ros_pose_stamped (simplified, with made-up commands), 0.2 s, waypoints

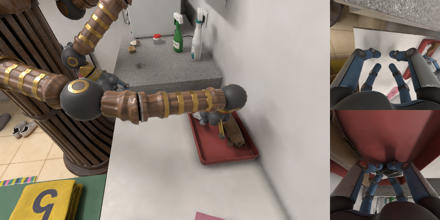R 839 66 852, -20 46 -86, -89 28 36, 25, tips 0 -23 179, 23 0 179, 0 22 179, -23 0 179. L 448 -14 897, 47 17 -87, 11 96 24, 41, tips 0 31 179, 30 0 179, 0 -30 179, -31 0 179. Base. Camera 834 -444 1419, -26 62 -74, 94 33 -5
right_pose: {position: {x: 0.8391, y: 0.0663, z: 0.8518}, orientation: {x: -0.544, y: 0.797, z: 0.256, w: 0.049}}
right_gripper: {position: 0.0255}
right_thumb: {thumb_x: 0.0000, thumb_y: -0.0227, thumb_z: 0.1789}
right_index: {index_x: 0.0225, index_y: -0.0003, index_z: 0.1791}
right_middle: {middle_x: -0.0002, middle_y: 0.0224, middle_z: 0.1787}
right_ring: {ring_x: -0.0225, ring_y: -0.0002, ring_z: 0.1788}
left_pose: {position: {x: 0.4479, y: -0.0141, z: 0.8968}, orientation: {x: 0.083, y: 0.963, z: 0.107, w: 0.234}}
left_gripper: {position: 0.0413}
left_thumb: {thumb_x: 0.0000, thumb_y: 0.0305, thumb_z: 0.1793}
left_index: {index_x: 0.0298, index_y: -0.0001, index_z: 0.1791}
left_middle: {middle_x: 0.0001, middle_y: -0.0304, middle_z: 0.1791}
left_ring: {ring_x: -0.0308, ring_y: 0.0000, ring_z: 0.1791}
base: {forward: 0.0000, left: 0.0000, turn_left: 0.000}

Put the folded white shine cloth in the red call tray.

right_pose: {position: {x: 0.8428, y: 0.0601, z: 0.8513}, orientation: {x: -0.547, y: 0.801, z: 0.239, w: 0.047}}
right_thumb: {thumb_x: 0.0000, thumb_y: -0.0224, thumb_z: 0.1796}
right_index: {index_x: 0.0221, index_y: -0.0003, index_z: 0.1789}
right_middle: {middle_x: 0.0005, middle_y: 0.0227, middle_z: 0.1791}
right_ring: {ring_x: -0.0222, ring_y: -0.0001, ring_z: 0.1787}
left_pose: {position: {x: 0.4479, y: -0.0139, z: 0.8968}, orientation: {x: 0.083, y: 0.963, z: 0.107, w: 0.234}}
left_gripper: {position: 0.0416}
left_thumb: {thumb_x: 0.0000, thumb_y: 0.0312, thumb_z: 0.1795}
left_index: {index_x: 0.0301, index_y: -0.0001, index_z: 0.1792}
left_middle: {middle_x: 0.0001, middle_y: -0.0298, middle_z: 0.1793}
left_ring: {ring_x: -0.0305, ring_y: 0.0000, ring_z: 0.1790}
